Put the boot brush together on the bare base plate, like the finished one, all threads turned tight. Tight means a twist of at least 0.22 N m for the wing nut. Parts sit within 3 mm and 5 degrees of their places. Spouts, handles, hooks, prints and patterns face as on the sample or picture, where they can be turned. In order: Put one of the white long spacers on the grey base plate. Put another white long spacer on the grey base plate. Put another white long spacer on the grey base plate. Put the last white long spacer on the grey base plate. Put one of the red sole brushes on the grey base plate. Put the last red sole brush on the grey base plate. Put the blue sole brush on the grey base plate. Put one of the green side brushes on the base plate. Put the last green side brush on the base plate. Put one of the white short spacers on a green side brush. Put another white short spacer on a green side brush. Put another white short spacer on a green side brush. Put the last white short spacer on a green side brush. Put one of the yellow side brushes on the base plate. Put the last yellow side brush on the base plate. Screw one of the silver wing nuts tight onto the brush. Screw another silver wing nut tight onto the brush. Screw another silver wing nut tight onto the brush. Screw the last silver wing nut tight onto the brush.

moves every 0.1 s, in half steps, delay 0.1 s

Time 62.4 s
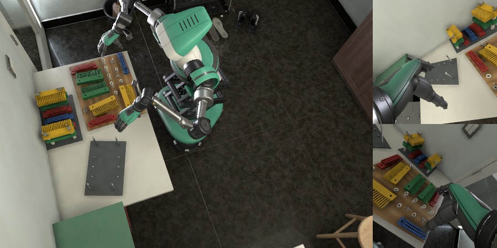C565 R422885536499600500411499455096t515488623i521606624m504606625r487607622l472604602e441874623 L452874420501600500589500546096t515512623i521394624m504394625r487393622l472396602e540874412

hold
R502494501 L502494501
R502486501e497496496 L504484502e496498503
R504472502499500502500e498490495 L504470502499500502500e491490505
R504462502e503478495 L504460502e497474507
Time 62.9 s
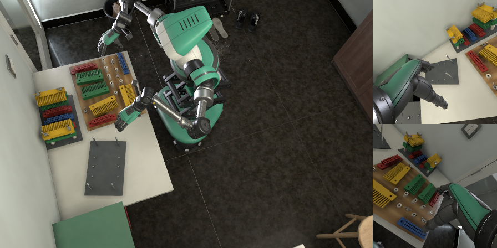C565 R422882536499600500411499455096t515488623i521606624m504606625r487607622l472604602e441873623 L452870420500600500589500546096t515512623i521394624m504394625r487393622l472396602e539873412

R504454502e504468495 L504454502e496466509
R504446502e502464490 L504444502e492462512
R502450501e503464493 L502450501500500500500e492462512
R500454500e508462497 L500454500e499460511
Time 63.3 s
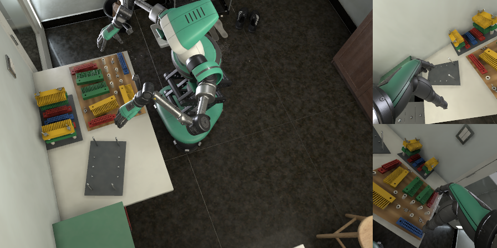C565 R423871536498600500411499455096t515488623i521606624m504606625r487607622l472604602e442866621 L453860421499600500589501546096t515512623i521394624m504394625r487393622l472396602e538865415

R500456500e509460500 L500456500e501458512
R500456500e509458500 L500454500e501456512
R500460500e509460500 L500460500e502458510
R500464500e509466500 L498464499e502464510
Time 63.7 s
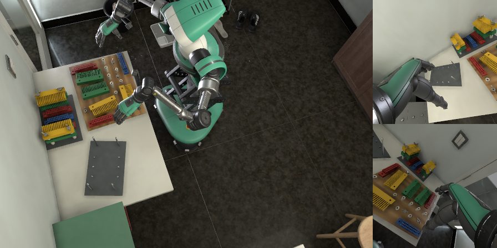C565 R423863536498600500411499455096t515488623i521606624m504606625r487607622l472604602e444858621 L453851421500600500589501546096t515512623i521394624m504394625r487393622l472396602e538857417

R500458500e507464499 L497460501e499462511
R500454500e508462497 L500456500e499458511
R500456500e508460497 L502456501e499458511
R500456500e508460497 L500454500e501456512
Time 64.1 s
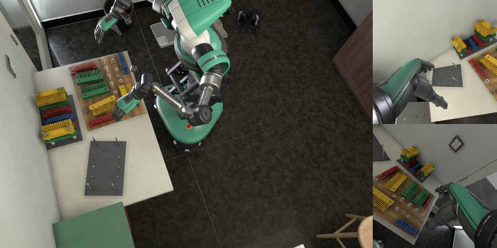C565 R423853536498600500411499455096t515488623i521606624m504606625r487607622l472604602e445850620 L453842421500600500589500546096t515512623i521394624m504394625r487393622l472396602e538848419

R500458500e509460500 L498456499e502456510
R500458500e508462497 L498460499e500458509
R498456499e506462496 L500458500e498460510
R498458499e506464496 L500460500e498462510
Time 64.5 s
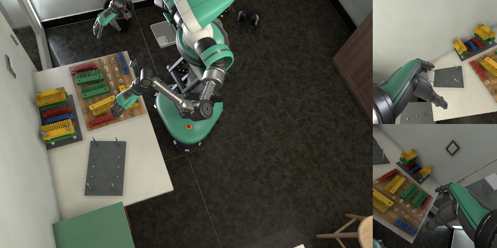C565 R422845536498600500411499455096t515488623i521606624m504606625r487607622l472604602e447842619 L453833421500600500589500546096t515512623i521394624m504394625r487393622l472396602e538839421

R498458499e506462496 L500456500500500500500e498460510
R500460500e505466494 L498458499e495460511
R500458500e503466493 L498458499e495462511
R499462497e503470493 L498464499e495466511
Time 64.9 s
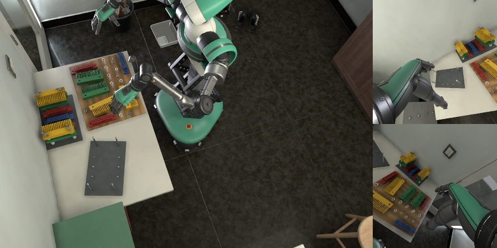C565 R422836536498600500411499455096t515488623i521606624m504606625r487607622l472604602e448834618 L452824420500600500589500546096t515512623i521394624m504394625r487393622l472396602e537831423

R498470499501500498500e506472496 L498472499e498472508
R500482500e503484495 L498480499501500498500e494480508
R500492500e501500494 Le491496505
hold
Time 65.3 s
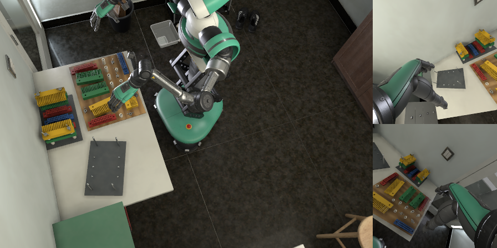C565 R422832536499600501411500455096t515488623i521606624m504606625r487607622l472604602e448831617 L452820420501600500589499546096t515512623i521394624m504394625r487393622l472396602e536828425

R498498499 L498498499
hold
hold
L521496503499498502500
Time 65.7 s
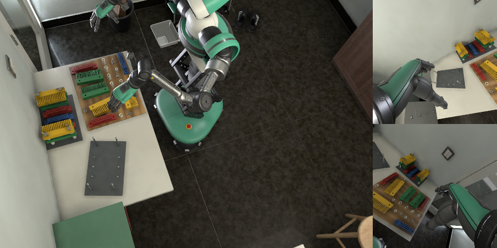C565 R422832536499600501411500455096t515488623i521606624m504606625r487607622l472604602e448832617 L452821420501600500589499546096t515512623i521394624m504394625r487393622l472396602e536828425

L539498505500494500500
L565500507500490500500e551502480
L583500511500488500500e568502477
L600500512500484500500
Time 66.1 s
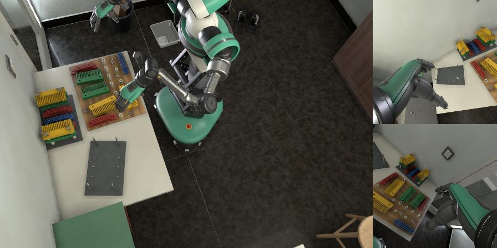C565 R422832536499600501411500455096t515488623i521606624m504606625r487607622l472604602e448832617 L464821422500600500586500551096t515512623i521394624m504394625r487393622l472396602e546829421

L609500514500484500500
L613502513501482498500
L612502515501482498500
L612500515503482499500
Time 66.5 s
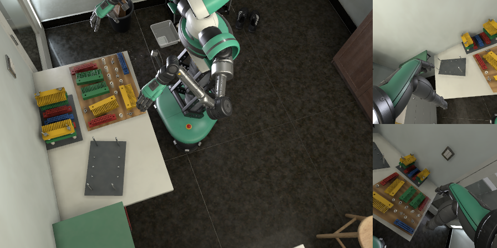C565 R422832536499600501411500455096t515488623i521606624m504606625r487607622l472604602e448832617 L486821424500600499579501562096t515512623i521394624m504394625r487393622l472396602e564831418

L613500513503484499500
L614500512501484498500
L613500513500484500500
L614500516500482500500
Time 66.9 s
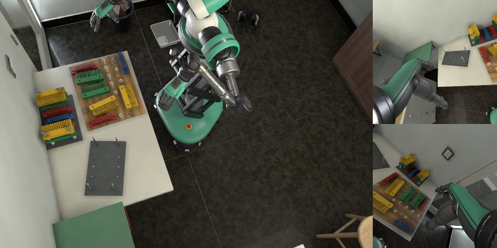C565 R422832536499600501411500455096t515488623i521606624m504606625r487607622l472604602e448832617 L509822427499600499571501570096t515512623i521394624m504394625r488393622l472396602e590826422

L613500518501482498500e672430603
L613500518503482499500e643460614
L610500514502484501500e613498608
L601502510502484501500e585520596
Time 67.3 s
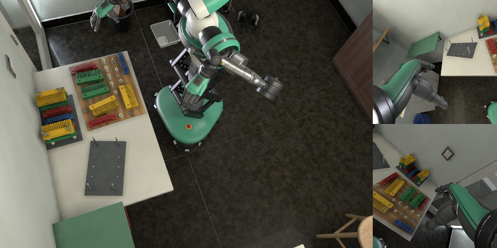C565 R422832536499600500411500455096t515488623i521606624m504606625r487607622l472604602e448832617 L532822430500600499562501579096t515512623i521394624m504394625r487393622l472396602e621817444

L589502509500486500500
L570502506501490498500
L550500506501492498500
L525500503
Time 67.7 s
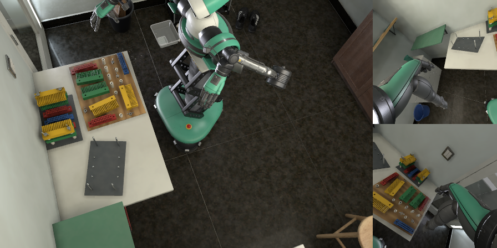C565 R422832536499600501411500455096t515488623i521606624m504606625r487607622l472604602e448831617 L547823431499600500555501583096t515512623i521394624m504394625r487393622l472396602e631822458

L508500502
hold
hold
hold
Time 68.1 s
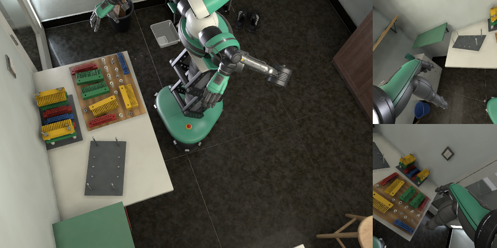C565 R422832536499600501411500455096t515488623i521606624m504606625r487607622l472604602e448831617 L548823432500600500554500584096t515512623i521394624m504394625r487393622l472396602e632823459

L500498500
L500496500
hold
hold
hold
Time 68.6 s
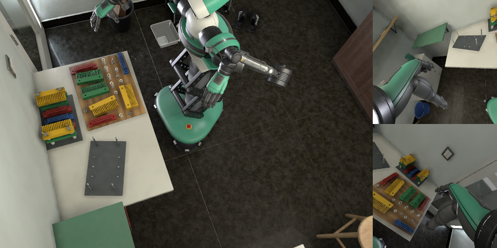C565 R422832536499600501411500455096t515488623i521606624m504606625r487607622l472604602e448831617 L548822432500600500554500584096t515512623i521394624m504394625r487393622l472396602e632822459

B501502501
B506507505
B512515511
B519524518
B525533523
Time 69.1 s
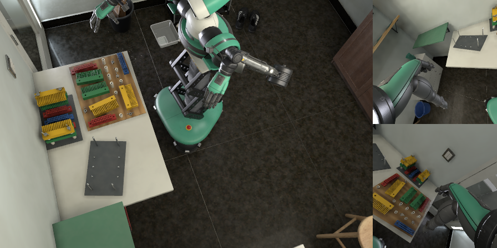C565 R421832530499600500412499453096t515488623i521606624m504606625r487607622l472604602e445831607 L550822428500600499553501585096t515512623i521394624m504394625r487393622l472396602e633822454

B531540528
B535546532
B538551536
B540554539
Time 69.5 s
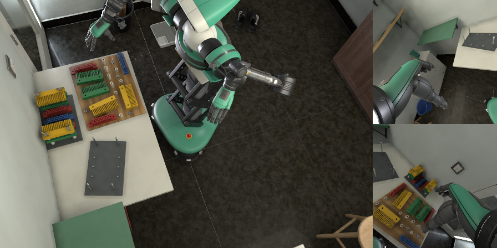C565 R419832497499600500416500446096t515488623i521606624m504606625r487607622l472604602e436831575 L555822406500600500545500589096t515512623i521394624m504394625r487393622l472396602e637822440

B542556540
B543557541
B543557540
B541555539
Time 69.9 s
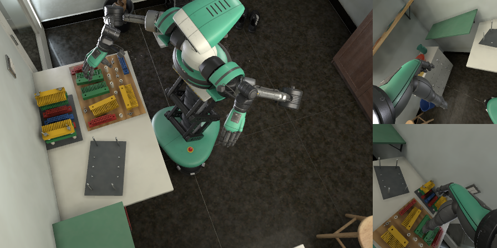C565 R421832454499600500423500436096t515488623i521606624m504606625r487607622l472604602e428831533 L567822380500600500535500594096t515512623i521394624m504394625r487393622l472396602e644822422

B538551536
B535547533
B531541529
B526534525
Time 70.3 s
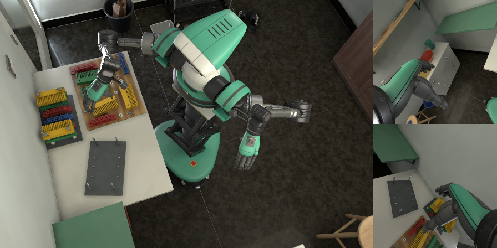C565 R427832415499600501430500429096t515488623i521606624m504606625r487607622l472604602e426831498 L580823356500600500525500597096t515512623i521394624m504394625r487393622l472396602e651822408

B520526519
B514518513
B508509507
hold
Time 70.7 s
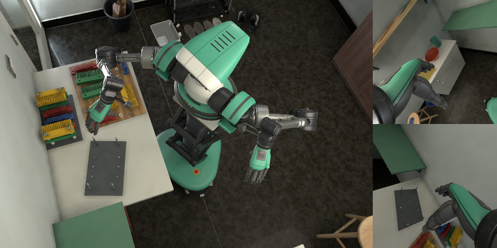C565 R431832397499600501433500426096t515488623i521606624m504606625r487607622l472604602e426831482 L587823345500600500520500598096t515512623i521394624m504394625r487393622l472396602e655822402

hold
hold
hold
hold
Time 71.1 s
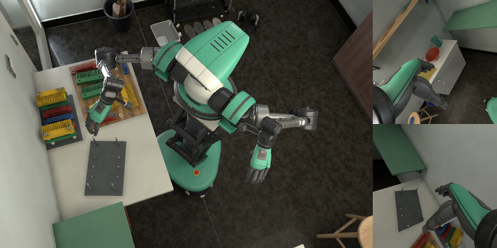C565 R431832398499600500433499425096t515488623i521606624m504606625r487607622l472604602e426831483 L586822347500600500520500598096t515512623i521394624m504394625r487393622l472396602e655822402

hold
hold
hold
hold
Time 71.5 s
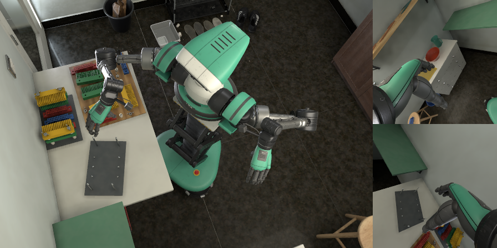C565 R431832397499600500433500425096t515488623i521606624m504606625r487607622l472604602e426831482 L587822346500600500520500598096t515512623i521394624m504394625r487393622l472396602e655822402

Rm500498500
Ri498500500m500481499r500489501l500498501
Ri496500500m500456485r500458494l502476507
Ri495500500m502445462r502437467l506446496
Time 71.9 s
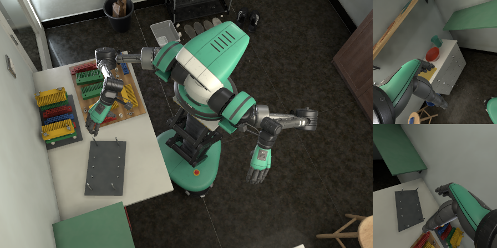C565 R431832397499600500433500425096t515488623i520606624m504593625r487599622l472602603e426831483 L587822346500600500520500598096t515512623i521394624m504394625r487393622l472396602e655822402

Rm502460457r503450448l507440468
Ri498500500m502483470l505462455
Rl501489465
Rm500499494l500500486
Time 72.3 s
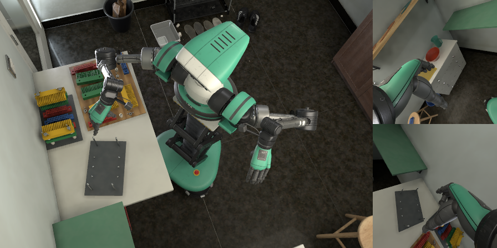C565 R431832397499600500433500425071t515488623i516605624m506544580r490539572l479537570e426831483 L587822346500600500520500598096t515512623i521394624m504394625r487393622l472396602e655822402

Ri500499500m500500495r500501495l500501494
R494506508500498500500t500506501i500494501
R486516520499496497500t500511501i500489501
R474532541498494495500t500512501i500486501
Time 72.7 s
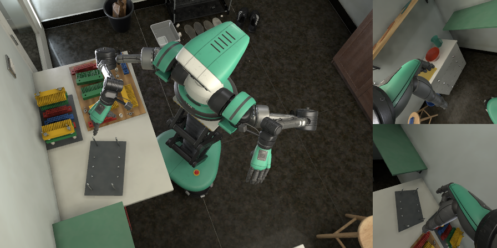C565 R430833398499600500434500425066t515491624i515601625m506543574r490540567l478539560e426832486 L587822346500600500520500598096t515512623i521394624m504394625r487393622l472396602e655822402

R464544558498490495500t500513500i500486500
R457556573496488494500t500512500i500487500
R457564582496486494500t500513500i500487500
R460566585497486492500t500513500i500488500
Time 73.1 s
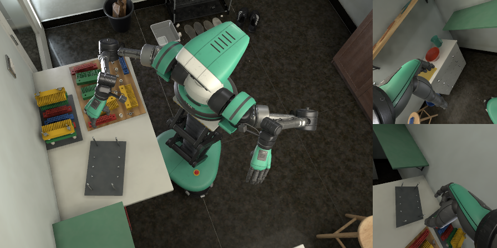C565 R423843410503600499440501420041t515508624i516583625m506543574r490540566l479539560e431834509 L587822346500600500520500598096t515512623i521394624m504394625r487393622l472396602e655822402

R462566586497484492500t500511500i500489500
R465568588497484492500t500509500i500495500
R469568589494486493500t500507500i500496500e583426592
R473568591494486493500t501512498i501486497m500500499r500500498l500501499e578440570
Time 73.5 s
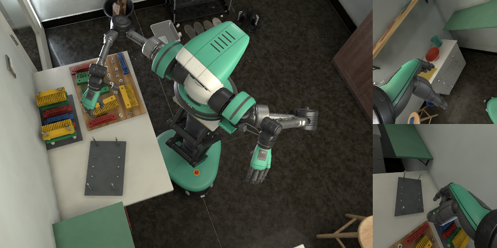C565 R417857428509600498450503414022t515521624i516571625m506543574r490540566l479539560e447820533 L587822346500600500520500598096t515512623i521394624m504394625r487393622l472396602e655822402

R475568590495486491500t499500500i499498500m500501500r500500499
R479572592497484492500t500506499i500495499m500501500
R483570592499484493500t499497501i499506501m500500501r500500501l501500501
R490570592499484493500
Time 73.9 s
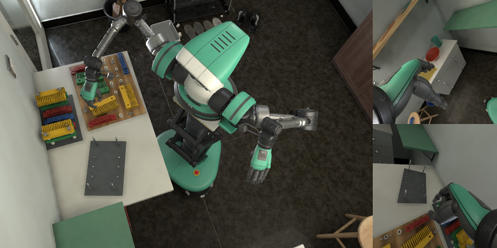C565 R412871447515599496459502409012t515527624i516565624m506544574r490540565l478539559e459813542 L587822346500600500520500598096t515512623i521394624m504394625r487393622l472396602e655822402

R494570592497484492500
R499570592497484492500
R502570594499484493500
R505570593499484493500
